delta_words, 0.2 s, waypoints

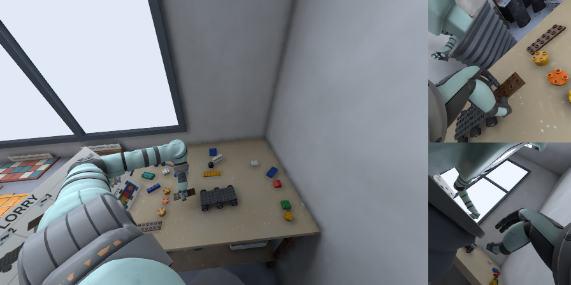R 183 466 -29, -44 50 74, -26 -87 43, 35, tips 13 16 104, 18 63 106, 4 64 105. L -161 569 349, 0 100 0, -26 0 97, 17, tips 14 -19 91, 14 -58 92, 5 -38 54. Base. Head 40 35. Camera 623, -3 63 78, 100 5 0

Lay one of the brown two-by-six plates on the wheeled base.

R right 0 close 1t500500500i500500500 L right 50 away 7 cw 2 close 15t500497499i501504498m500501501 B500500500
